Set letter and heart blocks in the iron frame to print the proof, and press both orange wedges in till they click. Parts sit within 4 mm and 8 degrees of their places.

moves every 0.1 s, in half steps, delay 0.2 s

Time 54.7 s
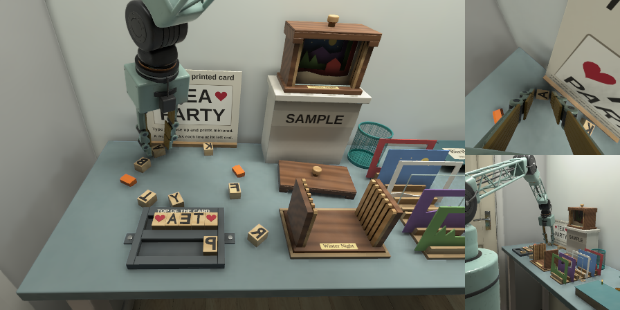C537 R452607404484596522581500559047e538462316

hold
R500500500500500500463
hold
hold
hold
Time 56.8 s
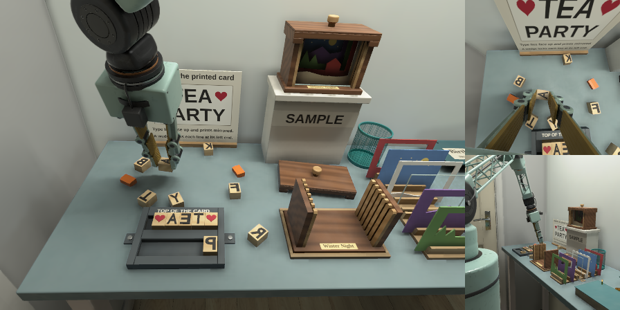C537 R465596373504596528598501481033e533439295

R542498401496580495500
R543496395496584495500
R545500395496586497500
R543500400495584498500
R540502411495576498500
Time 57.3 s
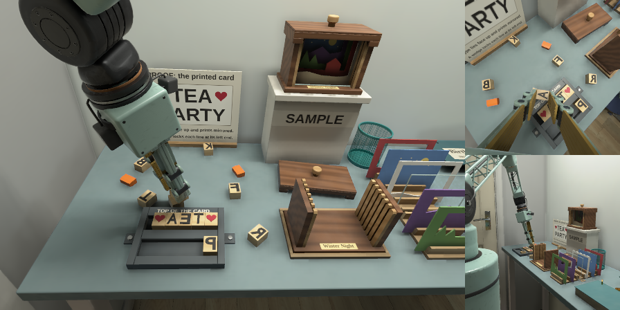C537 R475595348521596519562502422033e530433285

R530508428494560496500
R520516453494538496500
R511516477495520498500
R506510493
hold
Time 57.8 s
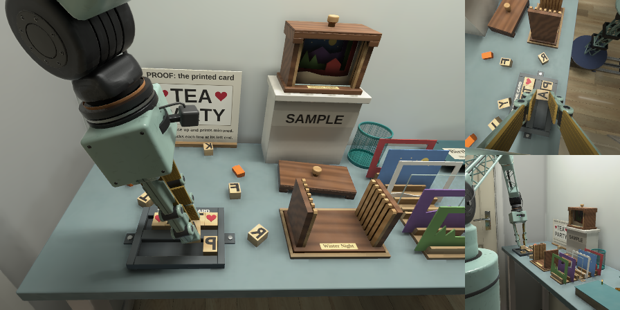C537 R484597327528596504508501400033e530430281

hold
hold
R499510498500502500500
R498518496
R499528498501500502500
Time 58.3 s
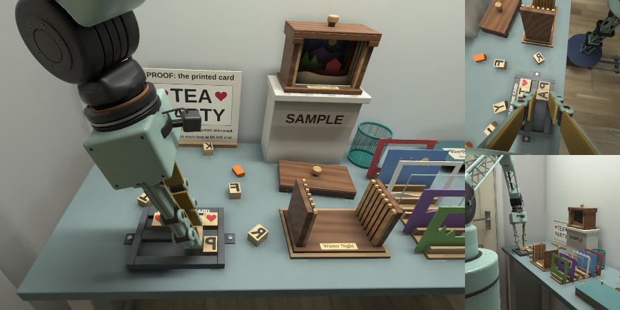C537 R485598326528596501505500400033e530431283

R501530497
R504524498
R504518498
hold
hold
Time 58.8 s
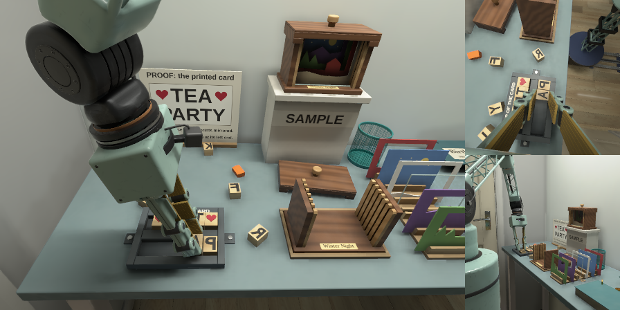C537 R485604326528596502504501400033e528434283

hold
R500502500500502500514
hold
hold
hold
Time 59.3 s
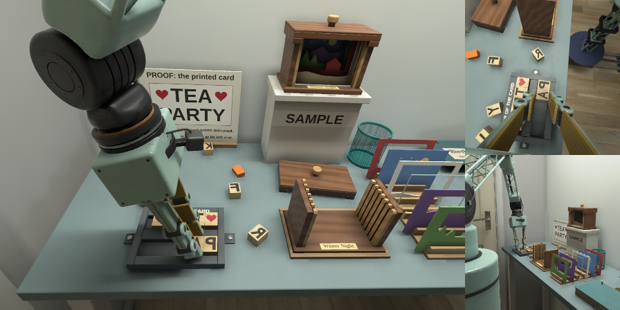C537 R486605326528596502504501400033e528435284

hold
hold
R500492500
R500480500
R518470505500512504500
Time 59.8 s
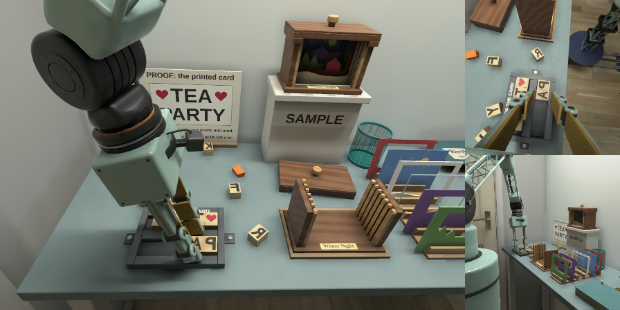C537 R486605326528596501503500400047e528435284

R550470516502536513500
R582476528503558521500
R601488532505572524500
R603500531507576525500
R598506529508572523500
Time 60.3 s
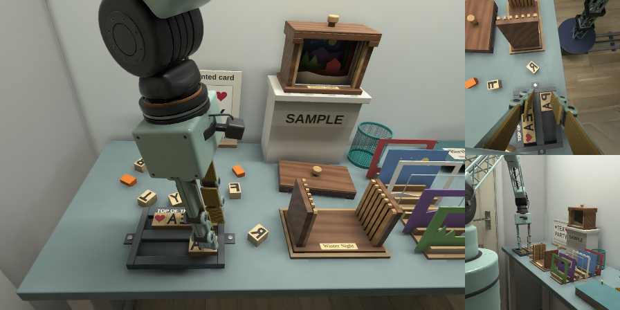C537 R498599330517599497473502404047e539424288

R576510521508556516500
R546516514506536508500
R522516505503518501500
hold
hold
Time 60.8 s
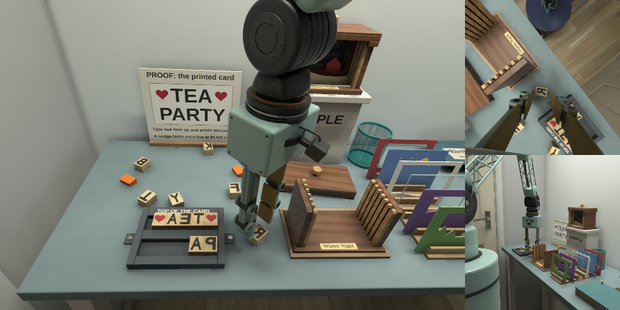C537 R517602336498600500429499430047e558412297

hold
hold
hold
R501510502
R501520502502500499500
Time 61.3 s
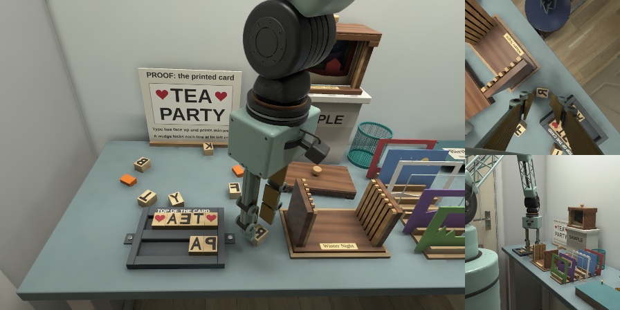C537 R518602336500600500428500430047e557413298

R499526503
R501522502
R501514502500498500500
hold
hold
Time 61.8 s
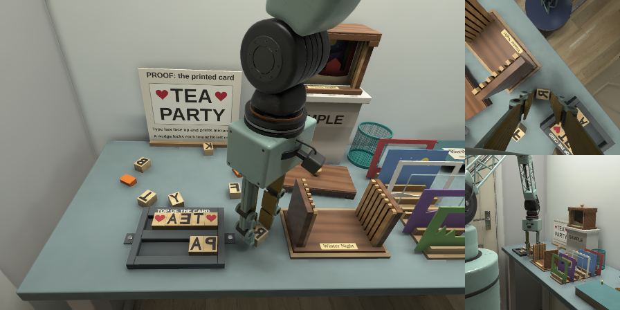C537 R518607336500600500428500430047e555416299

R500498500500500500460
R500500500500500500460
R500500500500500500460
R500500500500500500460
R500500500500500500465
hold
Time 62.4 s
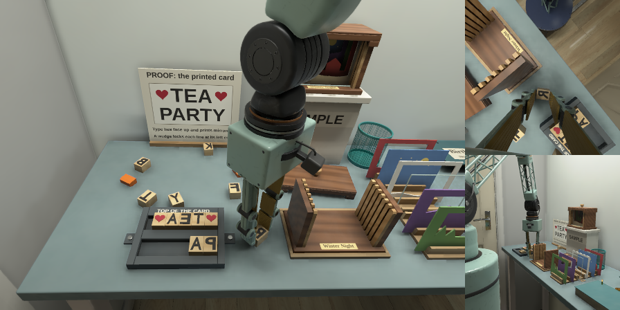C537 R518608336500600500429500430035e555417300

hold
hold
hold
hold
R500488500
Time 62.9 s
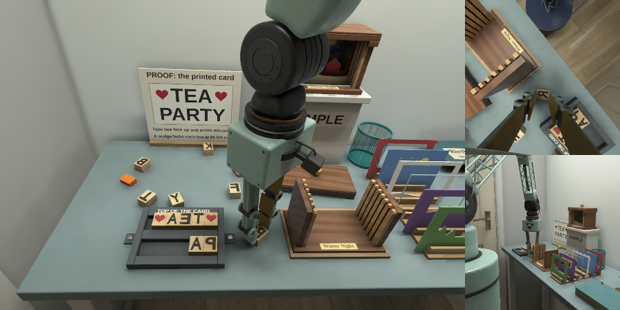C537 R518608336500600500429500430033e555417300

R497476499500498500500
R482458495500488500500
R457452489500476500500
R429462481499458498500
R404482475499442498500
R391494472500434500500
